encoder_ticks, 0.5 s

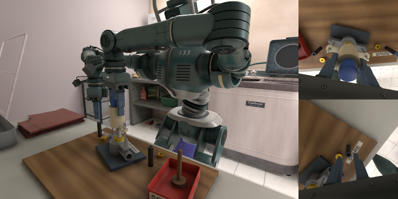R joints 103 45 -104 116 -84 82 -69, 401 -164 910, 0 0 -100, -67 -74 0, 25. L joints 105 16 -96 95 -75 87 -115, 424 8 973, -1 0 -100, -22 -98 0, 49. Torso joints 336. Base. Camera 714 437 1125, -70 -68 -23, -70 72 0
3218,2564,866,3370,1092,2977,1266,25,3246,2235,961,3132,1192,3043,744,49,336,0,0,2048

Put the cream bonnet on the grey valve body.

3215,2560,840,3370,1078,2951,1269,25,3209,2234,917,3148,1151,2989,753,39,336,0,0,2048
